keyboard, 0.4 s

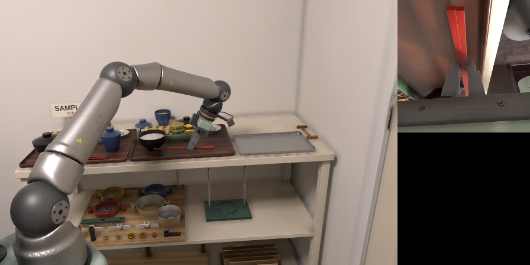R -46 475 1071, -48 88 -2, 4 0 -100, 10. Base. Camera 1333, -1 37 93, 100 4 0

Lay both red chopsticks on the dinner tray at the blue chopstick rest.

> f13 x10
